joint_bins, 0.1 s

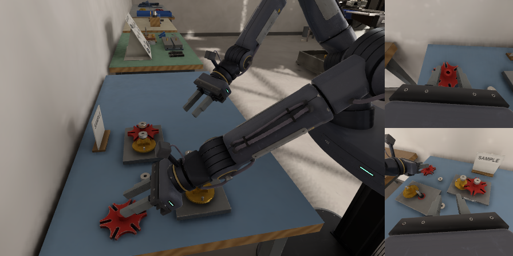R joints 19 30 6 114 132 18 6, 576 -236 140, 77 29 -57, 35 -94 0, 36. L joints -22 78 -17 58 37 -12 145, 786 -6 55, 85 -15 -50, -18 -98 0, 38. Torso joints 511. Camera 759 355 465, -26 -81 -53, -96 29 2

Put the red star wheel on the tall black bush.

128 128 128 128 128 128 128 83 129 131 128 125 128 128 128 88 128
